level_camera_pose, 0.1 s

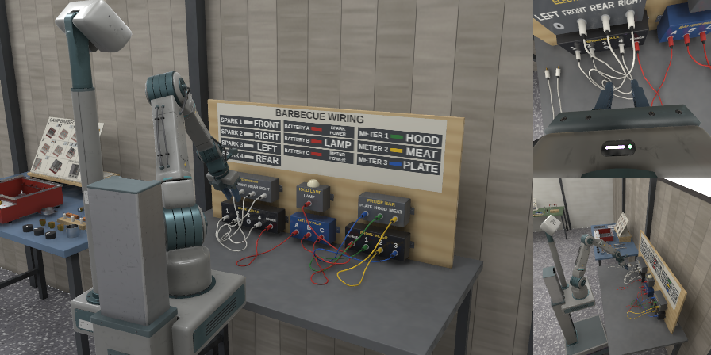R -129 582 1848, 30 85 43, 81 1 -59, 32. Camera 773, 0 27 96, 100 2 0
R468645712530585543581501441032

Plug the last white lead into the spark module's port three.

R454650713533584544579500439032
